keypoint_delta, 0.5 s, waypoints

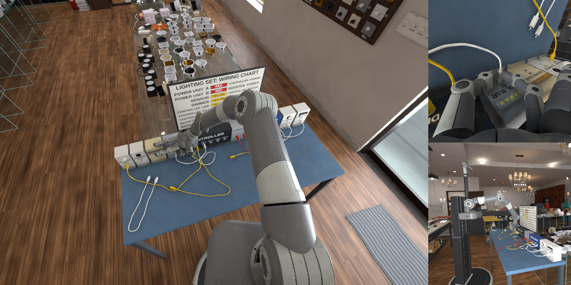R -210 916 589, -56 82 -11, -79 -57 -23, 5, tips 0 -14 175, 30 125 157, 0 14 177, -30 126 156. Base. Head 5 54. Camera 968, 0 81 59, 100 0 0

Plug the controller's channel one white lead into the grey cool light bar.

R502503499505504505490492500t500494501i500501500m500505500r500500500 B500500501 E502500
